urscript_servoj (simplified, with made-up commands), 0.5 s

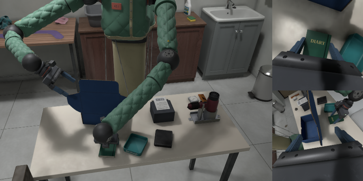R joints 49 56 -54 106 -71 64 -55, 733 -213 261, -1 77 -64, 100 0 -2, 110. L joints 69 8 -91 46 -83 95 -140, 865 -1 18, -50 -2 -86, -3 100 0, 80. Torso joints 810. Base. Camera 1678 204 964, -80 -7 -60, -9 100 0
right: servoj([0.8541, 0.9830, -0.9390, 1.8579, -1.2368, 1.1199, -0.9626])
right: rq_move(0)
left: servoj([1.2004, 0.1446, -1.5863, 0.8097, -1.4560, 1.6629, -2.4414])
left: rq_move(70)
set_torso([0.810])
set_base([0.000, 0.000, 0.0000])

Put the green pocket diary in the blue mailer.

right: servoj([0.8548, 0.9832, -0.9392, 1.8598, -1.2380, 1.1194, -0.9605])
left: servoj([1.2368, 0.2656, -1.5422, 1.0077, -1.4111, 1.6712, -2.2530])
left: rq_move(114)
set_base([0.000, 0.000, 0.0008])
